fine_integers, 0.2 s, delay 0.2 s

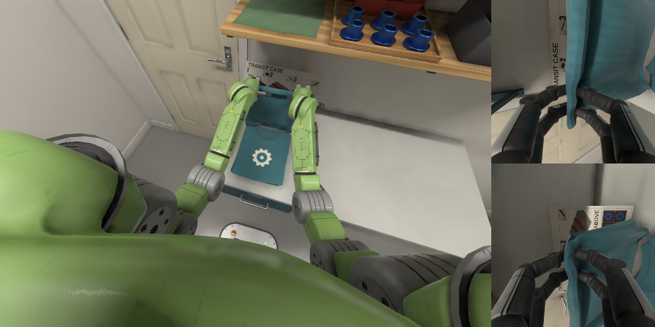R 738 -54 302, 86 1 -51, -51 0 -86, 4, tips 17 -12 145, 18 7 142, -18 9 144, -18 -10 144. L 737 152 303, 86 1 -50, -50 0 -86, 3, tips 19 8 143, 18 -11 145, -18 -12 146, -18 8 143. Base. Camera 95 17 827, 43 12 -90, 27 -96 0
73791,-5382,30157,-15920,15830,-9035,364,1738,-1218,14500,1842,746,14236,-1842,890,14369,-1842,-1008,14444,73682,15249,30274,-15897,15802,-9053,339,1940,827,14303,1842,-1113,14533,-1842,-1173,14551,-1842,829,14341,0,0,0

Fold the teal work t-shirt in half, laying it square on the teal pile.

70871,-5374,28439,-16135,16082,-8849,0,1869,1380,13002,1842,-2423,12168,-1842,-2469,12193,-1842,2580,12055,70788,15233,28566,-16101,16065,-8868,0,1841,-1321,13060,1842,2518,12097,-1842,2587,12088,-1842,-2491,12220,-9,-18,0
